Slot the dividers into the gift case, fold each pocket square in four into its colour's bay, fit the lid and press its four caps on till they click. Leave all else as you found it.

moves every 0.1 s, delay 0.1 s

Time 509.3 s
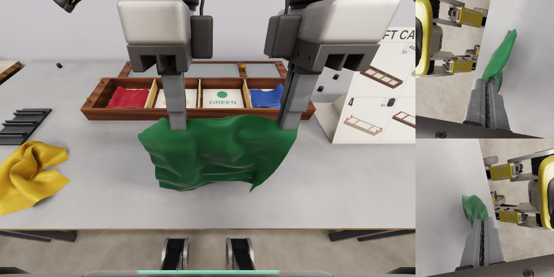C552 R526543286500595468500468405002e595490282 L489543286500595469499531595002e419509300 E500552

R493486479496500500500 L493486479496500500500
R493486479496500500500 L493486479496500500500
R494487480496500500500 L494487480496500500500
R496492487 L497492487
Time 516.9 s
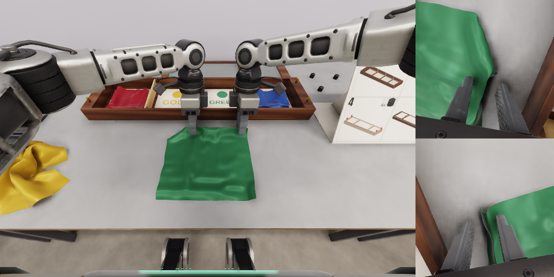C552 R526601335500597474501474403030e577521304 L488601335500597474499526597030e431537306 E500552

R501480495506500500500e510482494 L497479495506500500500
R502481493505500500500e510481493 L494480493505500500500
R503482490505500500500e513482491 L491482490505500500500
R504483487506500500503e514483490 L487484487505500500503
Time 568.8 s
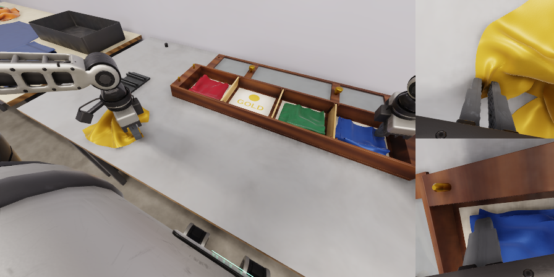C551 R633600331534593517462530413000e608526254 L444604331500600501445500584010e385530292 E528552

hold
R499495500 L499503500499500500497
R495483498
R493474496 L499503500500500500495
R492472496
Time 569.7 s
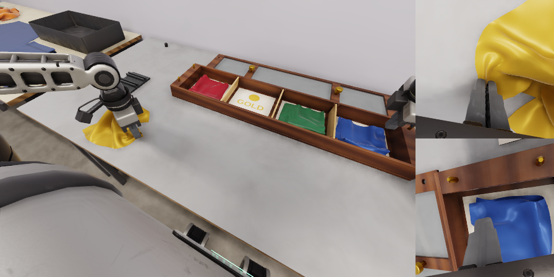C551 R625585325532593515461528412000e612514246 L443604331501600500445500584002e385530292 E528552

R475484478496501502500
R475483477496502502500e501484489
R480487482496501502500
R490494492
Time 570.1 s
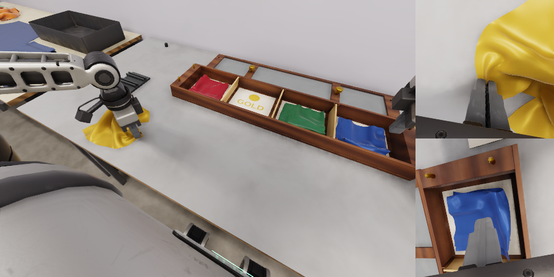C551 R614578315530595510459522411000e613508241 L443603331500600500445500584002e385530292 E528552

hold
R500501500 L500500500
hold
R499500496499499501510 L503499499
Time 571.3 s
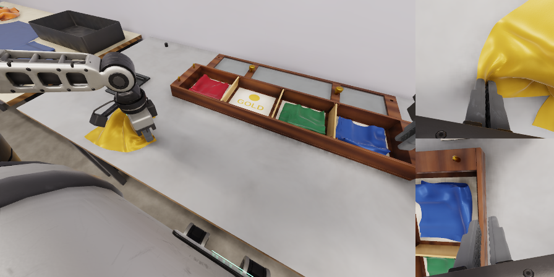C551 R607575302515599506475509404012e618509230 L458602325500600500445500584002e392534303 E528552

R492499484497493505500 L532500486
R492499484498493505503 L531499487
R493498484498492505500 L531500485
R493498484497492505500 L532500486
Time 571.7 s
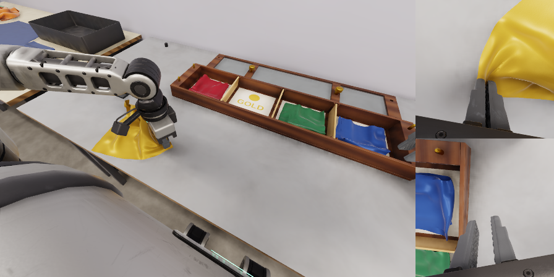C551 R604575295507600503486504401018e620509224 L472602319500600500445500584002e402536314 E528552

R493499485497493505500 L532500486
R494500485497492504505 L532500486
R495501486499491502500 L531500486
R495502487500491501500 L531500486
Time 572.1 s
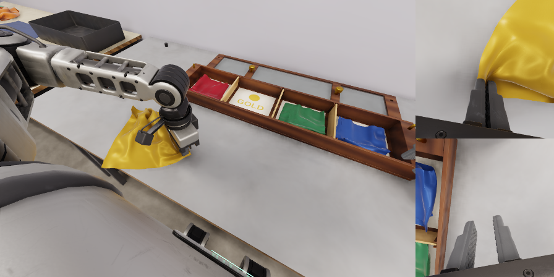C551 R601574288500600500498500400023e621511219 L486602313500600500445500584002e417539324 E528552

R496502488500491500500 L532500486
R497502488499491500504 L532500486e539503514
R496503488499491500500 L531500487
R496503489500491500500 L531500486500500500500
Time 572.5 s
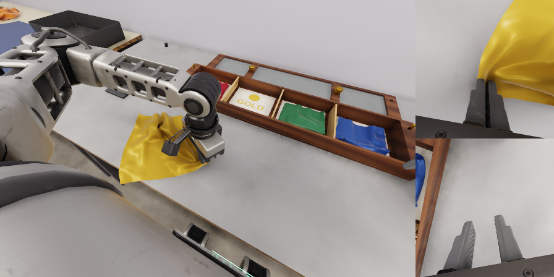C551 R599575283500600500512500401027e622512215 L500602307500600500445500584002e434542330 E528552

R496503489500491500500 L531500486
R497503489500491500504 L532500486
R497503488500491500500 L531500486
R496503488500490500500e500500490 L530500487
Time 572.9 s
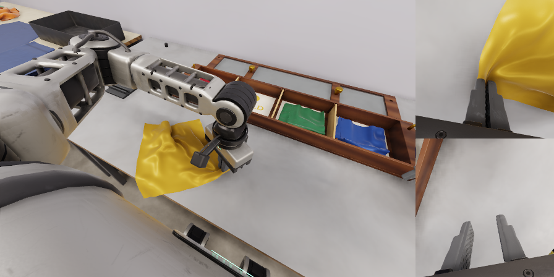C551 R598577278500600500526500403031e623514210 L514602301500600500445500584002e451544332 E528552

R496503488500490500500 L529500488
R496502489500491500504 L527500488
R496502489500491500500 L524500488e528498496
R496503489500491500500 L522501489
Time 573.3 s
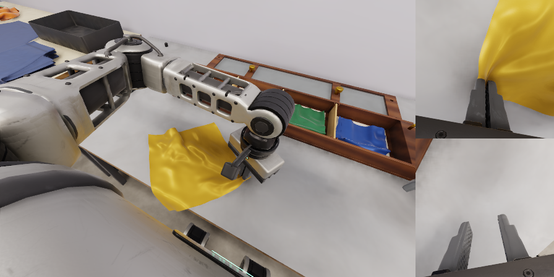C551 R596578273500600500540500408035e623514206 L526602295500600500445500584002e465545331 E528552

R497503488500491500500 L521501491
R497502491499493500500 L520501491
R498501496 L519501491
R500500499500499500500 L519501491
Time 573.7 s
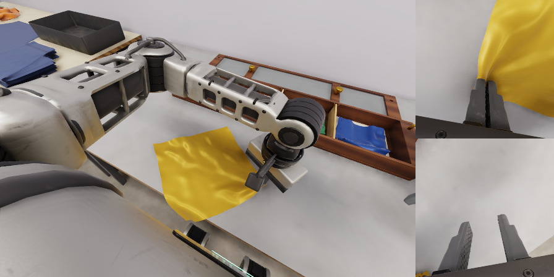C551 R594579268500600500550500414035e623516203 L536602291500600500445500584002e475546328 E528552

R500500500 L519501491
L515502493
L507504497
L502504499500500500510
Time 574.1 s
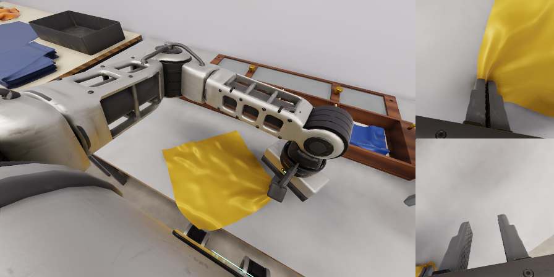C551 R594579268500600500551500414035e623516203 L543603288500600500445500584002e481546325 E528552

L501502498500500500507
L502501497500500500506
L502500497
L502501497500500500506
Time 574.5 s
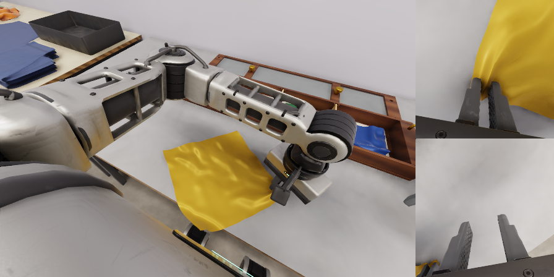C551 R594579268500600500551500414035e623516203 L543604287500600500445500584015e482547325 E528552

L502501497
L501500497500500500506
L501501497
L502501497500500500507
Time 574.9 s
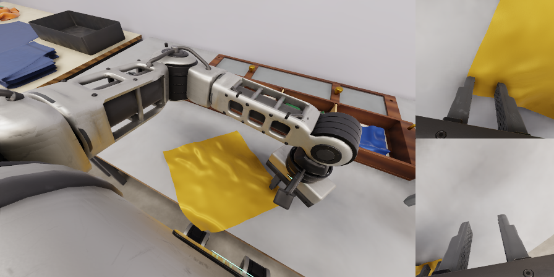C551 R594579268500600500551500414035e623516203 L544604285500600500445500584027e483547324 E528552

L502500497
L502501498
L501501499
L500494500
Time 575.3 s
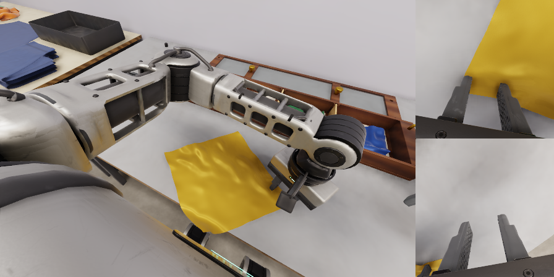C551 R594579268500600500551500414035e624516203 L545604284500600500445500584034e484547324 E528552

L499482500
L497475501
L493475503
L489480505500504500500
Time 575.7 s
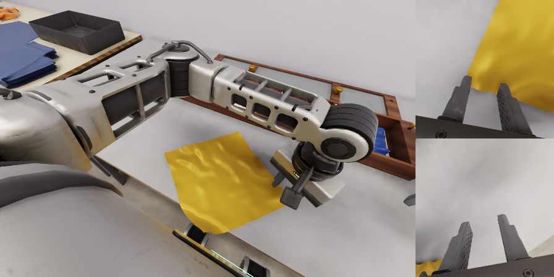C551 R594579268500600500551500414035e623516203 L544596285500600500445500584034e483543325 E528552

L484485507500510500500
L480489508500515500500
L476493510500516500500
R496501502 L473495511500516500500
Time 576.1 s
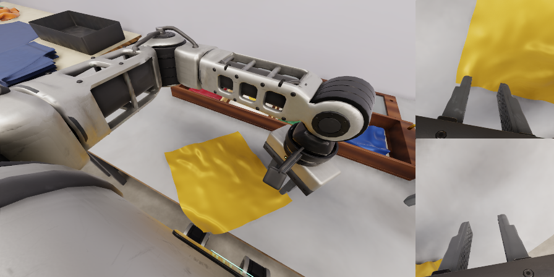C551 R594579268500600500551500414035e623516203 L536590288500600500460500592034e475540329 E528552

R487503504 L472496511500517500500e472493508
R480505506 L472497512500517501500
R479505507 L472497512500516501500
R480504508 L472497511500516500500
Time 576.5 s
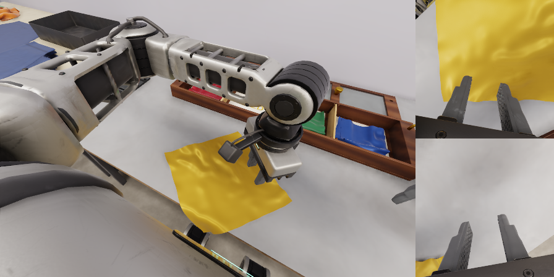C551 R588581270500600500551500414035e623514209 L524588293500600500484500599034e461538332 E528552

R480504507 L472497511500517500500
R479505507 L472497512500517501500
R479505507 L472497512500516501500
R480504507e495494521 L471497511500516500500
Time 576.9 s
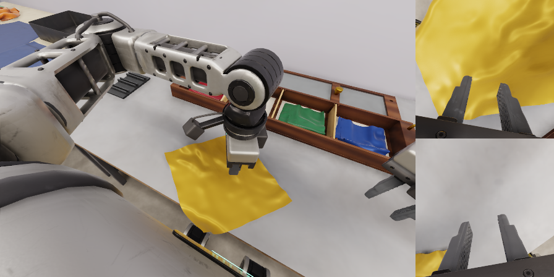C551 R579583273501600500550499414035e622513219 L511587298500600500510500599034e446537333 E528552

R480504507e494493521 L471497511500516500500
R484503505 L478498509500513501500
R492502502 L491499504
L499499501
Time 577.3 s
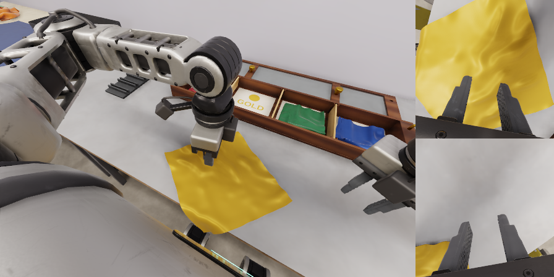C551 R572584276501600500551499414035e620510226 L501585302500600500530500595034e435536331 E528552

hold
hold
E491500
E468500
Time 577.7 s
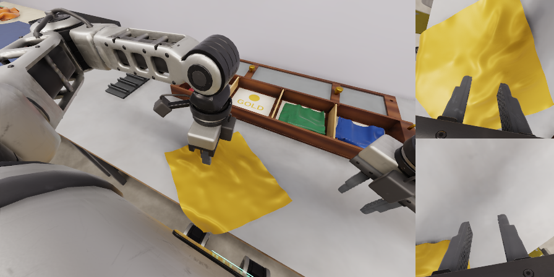C551 R571584276500600500551500414035e620511227 L500585302500600500530500596034e434536331 E528552

E437500
E413500
E407500
E422500
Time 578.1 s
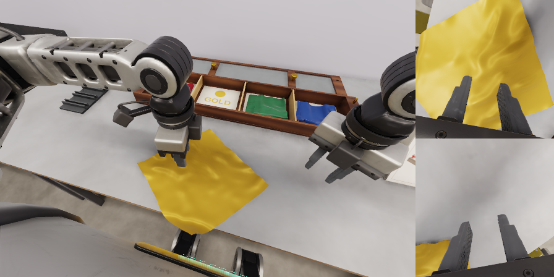C551 R554584296500600500575500434035e615511264 L478585299500600500498500600034e406536305 E510552

hold
hold
hold
hold
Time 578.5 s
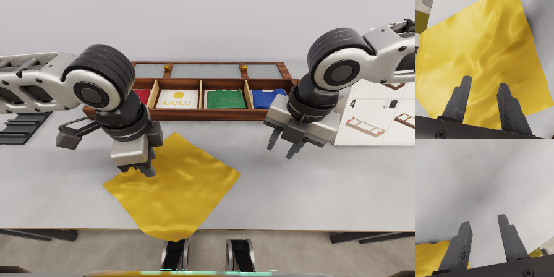C551 R542584304500600500585500447035e608511282 L467585294500600500482500598034e396536289 E500552

hold
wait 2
R495501499500508500500 L501502507500505500500
R490502498500516500500 L501505515500510500500
R488503498500518501500 L501506517500512500500
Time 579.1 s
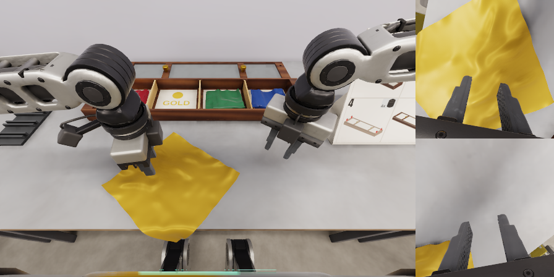C551 R540584304501600500578500438035e606510284 L467586297500600500489500599034e396536289 E500552

R488503498500518501500 L502505517500512500500
R489503497500518500500 L503505517500512500500
R489503497500518500500e489495508 L502505517500512500500
R489503497500518500500 L502505517500511500500
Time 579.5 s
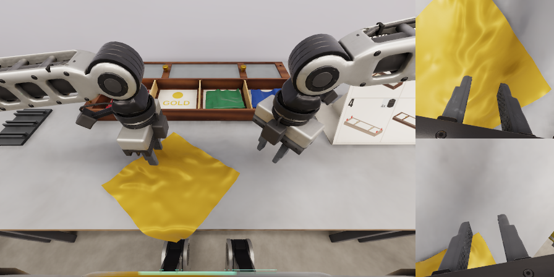C551 R535586302500600500558500419035e602509288 L468589305500600499508501600034e398537291 E500552

R488503497500518500500 L502505517501511499500
R488503497499518501500 L502505517501512499500
R489503497500518501500 L502505517500512500500
R490503497500518500500 L503505517500511500500
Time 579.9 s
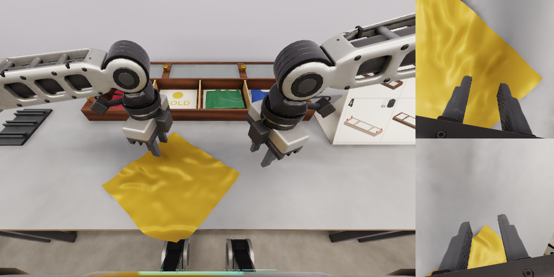C551 R530587301500600500533500406035e598509291 L469591312500600500526500597034e400538292 E500552

R489504497500518500500 L502505517500511500500
R489504498500518500500e488497507 L502505517501512500500
R490504497500517500500e488496506 L502505517501512500500
R490505497500517500500e489500507 L502505517500511500500
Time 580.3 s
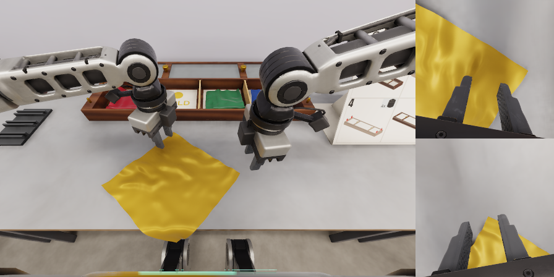C551 R525589300500600500507500400035e592508294 L470593320500600500543500591034e403539294 E500552

R490506497500518500500e490501507 L502505517500511500500
R491506497500518501500e490499505 L502505517500512500500
R491505497500517501500e489501505 L502504515500511500500
R490505497500517500500e489501506 L501502509501506500500
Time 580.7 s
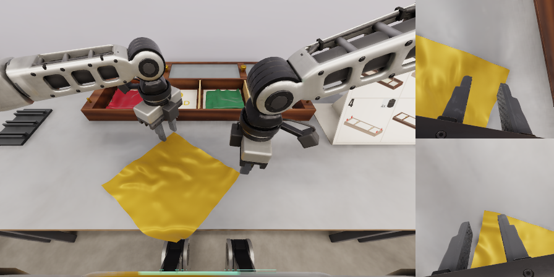C551 R521591299500600500480500402035e588508297 L471595327500600499558501582034e406539296 E500552

R490506497500517500500 L500501504501502500500
R491505497500517500500
R491505497500518500500
R491506497500518500500
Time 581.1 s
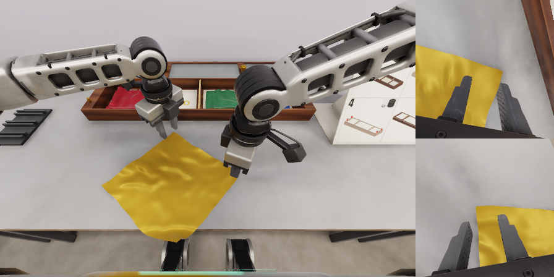C551 R517594297500600500454500411035e582509300 L471595328500600500559500581034e406539296 E500552

R491505497500516501500
R494503499500510501500
hold
R500500500
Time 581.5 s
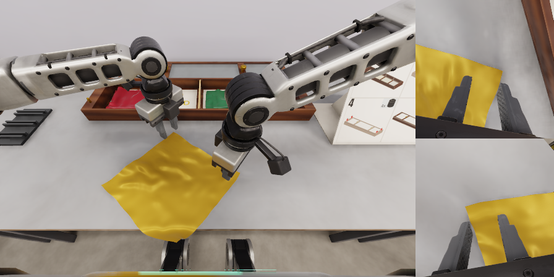C551 R514595297500600500441500419035e580510301 L471595328500600500559500581034e406539296 E500552

hold
R500501500 L500501499
R500506500 L501506499
R501511500 L501511499
R501514500500499500500e496505503 L501513499500499500500e501503500
R501514500 L501513499
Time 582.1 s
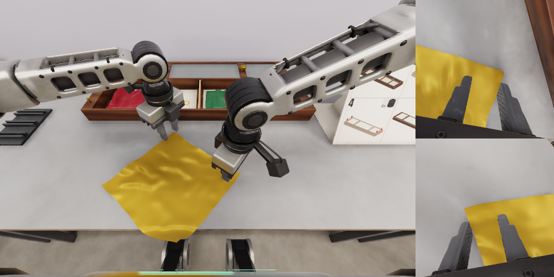C551 R515599296500600500441500419035e579512302 L471599328500600500559500581034e406541296 E500552

R500510500 L501511499
R500508500 L501508500
R500507500 L500507500
R500506500 L500507500
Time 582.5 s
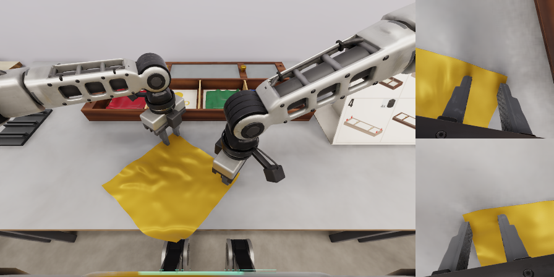C551 R515603297500600500442500419035e578514303 L472603328500600500558500581034e407543296 E500552

hold
R500502500
R500502500499500500495 L500503500499500500495
hold
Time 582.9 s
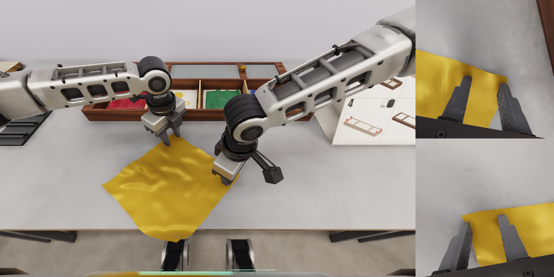C551 R515604297500600500442500419034e578515303 L472604328500600500558500581034e407543296 E500552

L499503500500500500500
L499503499
hold
hold
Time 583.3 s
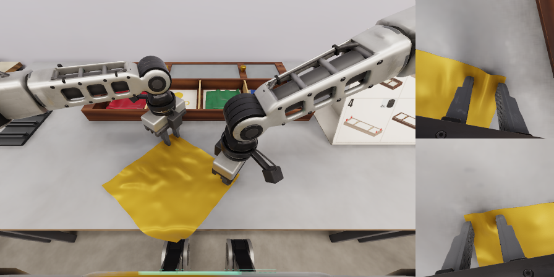C551 R515604297500600500442500419030e578515303 L472604328500600500558500581029e407543296 E500552

R500502500500500500494 L499503499499500500494
hold
hold
hold
R500502500500500500494 L499503500500500500494
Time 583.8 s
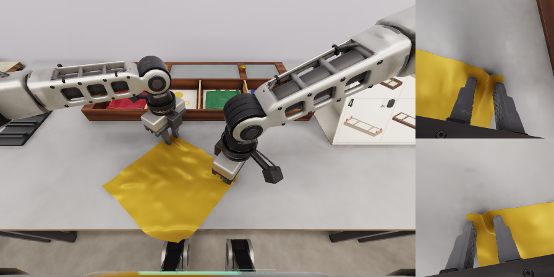C551 R515604297500600500442500419024e578515303 L472604328500600500558500581024e407543296 E500552

hold
hold
R500502500500500500493 L500503500500500500493
hold
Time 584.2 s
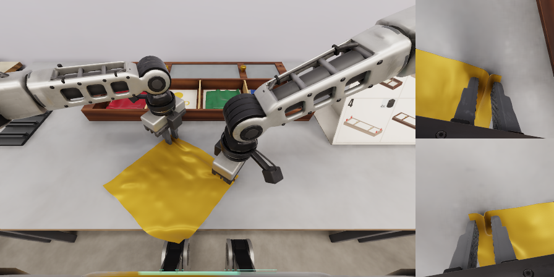C551 R515604297500600500442500419011e578515303 L472604328500600500558499581011e407543296 E500552

hold
R501502500500500500497 L499503499499500500497
R501502500500500500497 L499503499499500500497
R501502500499500500497
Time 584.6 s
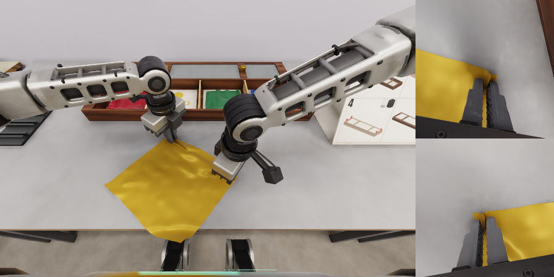C551 R515604297500600500442500419007e578515303 L472604328501600500558500581007e407543296 E500552

L500503500500500501495
hold
hold
R500502500500500499500
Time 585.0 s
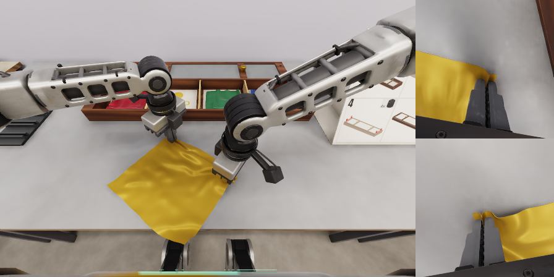C551 R515604297500600500442499419002e578515303 L472604328500600500558500581002e407543296 E500552

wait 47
L499502500
R500500500 L499501500
L500500500
R500499500 L500499500
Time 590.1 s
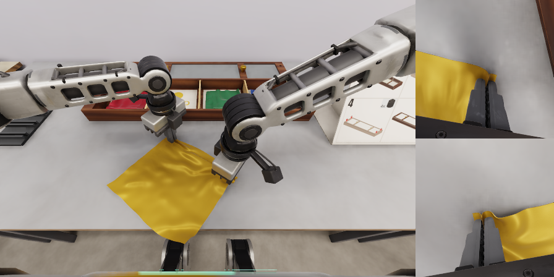C551 R515604297500600500442500419002e578515303 L472604328500600500558500581002e407543296 E500552

hold
hold
hold
R501489502500499500500 L497489500500498500500
R501478503500497500500 L494478500500497499500
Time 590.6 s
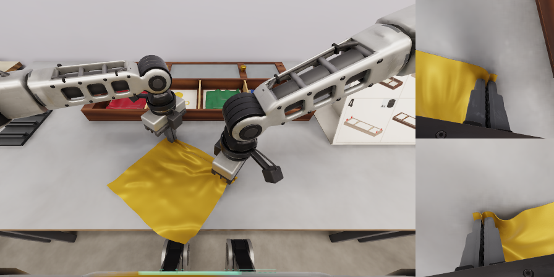C551 R515603296500600500442500419002e578513302 L472603327500600500558500581002e407542296 E500552

R501474505500496500500 L494474500500496499500
R501474507500495500500 L495475499500495500500
R502474509500494500500e507485492 L495474500500494501500
R502474511500493500500 L495473500500493501500
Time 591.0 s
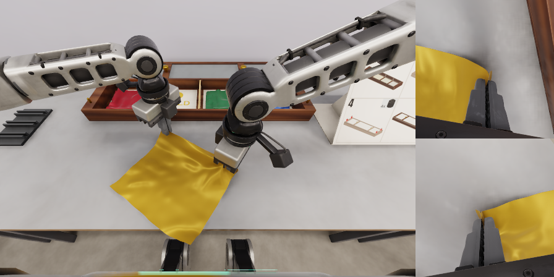C551 R515591299500600500448500415002e582507299 L469592327500600500552499585002e404537295 E500552

R502474513500493500500 L495474500499493500500e497486499
R502474514500492500500 L495474501499492500500e497485499
R502474515500491500500 L495474501500491500500e497487499
R502474515500491499500e503497496 L495473501500491500500e498488499
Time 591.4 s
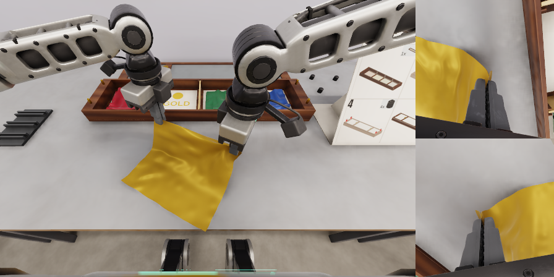C551 R516580305500600500458500409002e585503296 L467580327500600500542500591002e403531295 E500552

R502473515500492499500e502491495 L496472501500492500500e499487499
R502473515500492500500 L496473500500492500500
R502473516500492500500 L497473500500491500500
R502473516500492500500 L497474500500491500500
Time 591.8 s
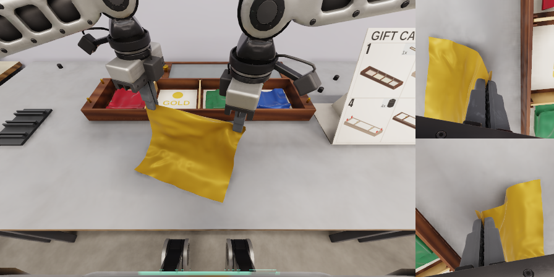C551 R517567312500600500470500404002e586500294 L465567328501600500530500595002e402525294 E500552

R501473515500491500500 L498473500500492500500
R501473514500492500500 L498473500500492501500e503479499
R501473515500492500500 L498472500500492501500e502471496
R501472515500492500500 L498472500500492500500e501471494
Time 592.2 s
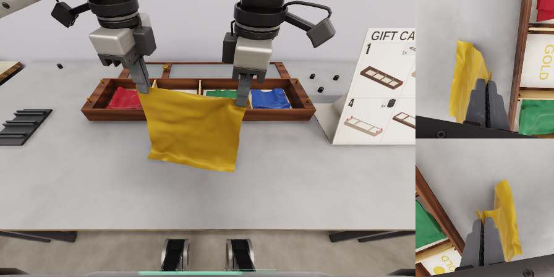C551 R517555318500600499483499402002e585497294 L464555328500600500517500599002e403516293 E500552

R501472514501492500500 L499472500500492500500e503476495
R501472514501492499500 L499472500499492500500e504477495
R501473515500492499500 L499472500499492500500e504477494
R500475514500493500500 L500474500500493500500e504477493
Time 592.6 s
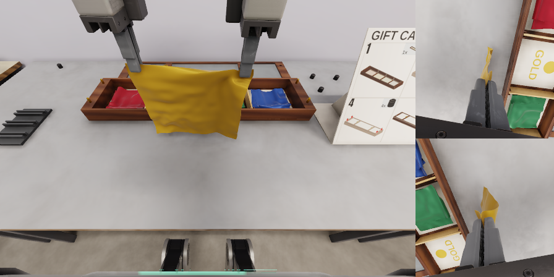C551 R518543325500600500495500400002e581494293 L464543328500600500505500600002e405506291 E500552

R500484508500496500500 L500485499500496500500e502486495
L500495500
hold
hold
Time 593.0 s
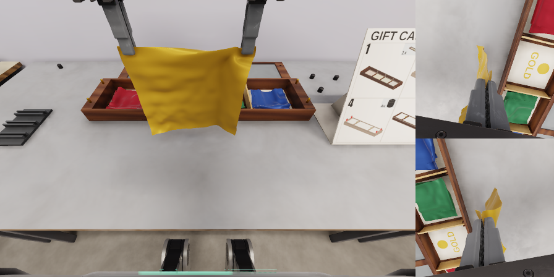C551 R518537328500600499501499400002e580493293 L464537328500600500500500600002e405502290 E500552

hold
hold
R500508502 L500508501
R501516504 L499516503
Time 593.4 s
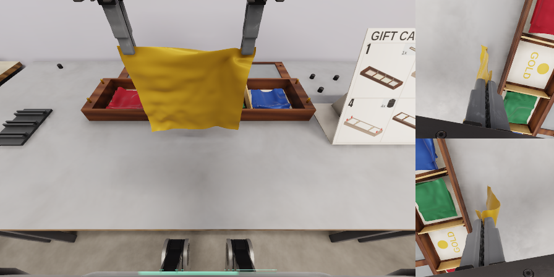C551 R518538328500600500500500400002e580494294 L464538328500600500500500600002e405503290 E500552

R501519505 L499519505
R501518504 L499518503
R501514499 L500514499
R500510496e504500498 L500510496
